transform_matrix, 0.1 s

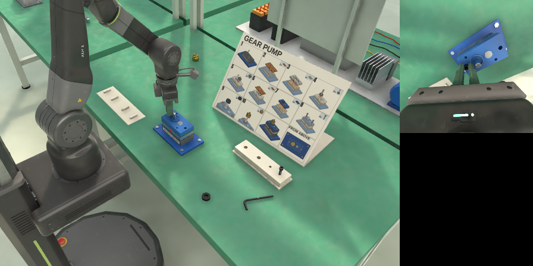R 395 -32 90, 0 0 -100, -44 -90 0, 11. Base. Camera -110 -808 879, 46 55 -70, 78 -63 1
matrix: 0.900 -0.435 0.000 0.395 -0.435 -0.900 0.001 -0.032 -0.001 -0.001 -1.000 0.090; gripper: 0.011
base: 0.000 0.000 0.000

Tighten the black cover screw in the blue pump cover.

matrix: 0.596 -0.803 0.000 0.394 -0.803 -0.596 0.001 -0.032 -0.001 -0.001 -1.000 0.090; gripper: 0.000
